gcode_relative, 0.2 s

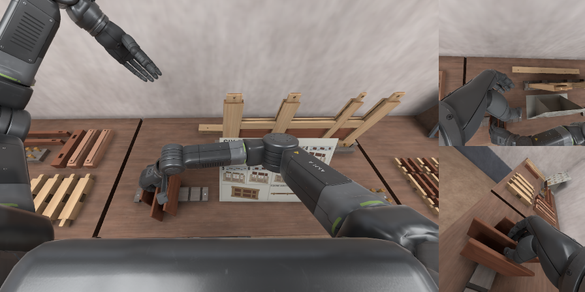R 255 236 117, 0 1 -100, -2 100 0, 23, tips 15 28 124, 21 66 126, 4 66 125, -13 67 122, -28 69 109. L 508 200 438, -35 -68 -65, -78 -17 61, 50, tips 15 -14 125, 21 -79 126, 4 -79 126, -12 -80 122, -27 -82 109. Base. Head 0 55. Camera 64 1 672, 57 0 -82, 0 -100 0

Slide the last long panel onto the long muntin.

T1 G91 G1 X0.0 Y0.0 Z0.0 A0.0 B0.0 C0.0 S17.0
T1 M100 (thumb) -0.2 4.4 0.1
T1 M100 (index) 0.0 -5.2 -1.0
T1 M100 (middle) 0.1 -3.5 0.0
T1 M100 (ring) 0.0 -5.8 0.0
T1 M100 (little) 0.0 -4.1 0.0
T2 G91 G1 X0.0 Y0.0 Z0.0 A0.0 B0.0 C0.0 S50.0
